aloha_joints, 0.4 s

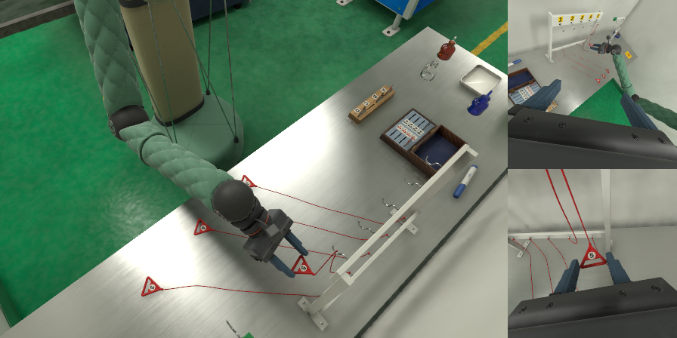R joints 28 17 -4 89 -151 62 -11, 983 -328 979, 78 21 -59, 26 -97 0, 49. L joints 52 43 -20 123 -92 87 17, 692 190 1376, 34 -70 -63, -75 -61 27, 110. Torso joints 814. Camera 1066 -552 1767, -36 34 -87, 66 75 3
[0.906, 0.755, -0.343, 2.141, -1.606, 1.524, 0.301, 1.00, 0.488, 0.294, -0.078, 1.556, -2.643, 1.084, -0.192, 0.45, 0.814]

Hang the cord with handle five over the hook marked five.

[0.906, 0.755, -0.343, 2.141, -1.606, 1.523, 0.300, 1.00, 0.472, 0.285, -0.093, 1.491, -2.642, 1.003, -0.214, 0.42, 0.814]
